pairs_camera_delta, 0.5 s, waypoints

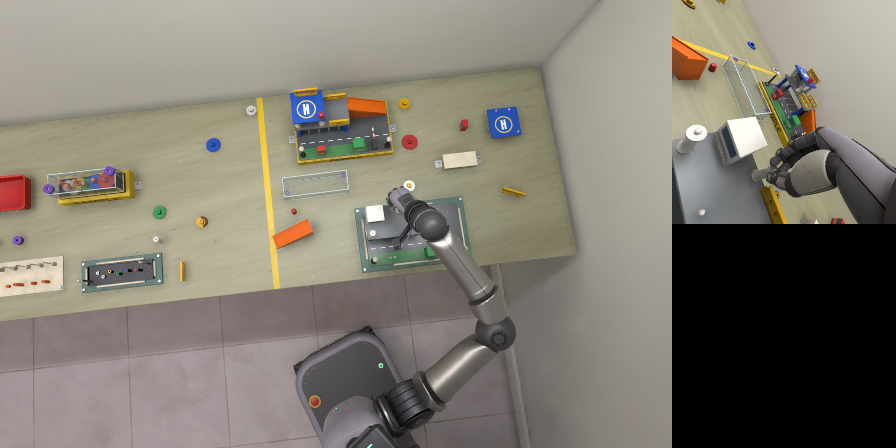R 160 -49 1209, 0 14 99, -49 -86 12, 2, tips 13 31 105, 20 47 105, 5 45 103, -8 34 56. Base. Camera 1319, 0 -16 -99

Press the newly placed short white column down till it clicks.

position x=+2 y=+1 z=+12 rotation rx=-0.8 ry=+0.3 rz=+0.0 grip=+4 thumb thumb_x=+0 thumb_y=+0 thumb_z=+0 index index_x=-1 index_y=+1 index_z=+0 middle middle_x=+1 middle_y=+6 middle_z=+5 ring ring_x=+0 ring_y=+0 ring_z=+1 | base forward=+0 left=+0 turn_left=+0.0
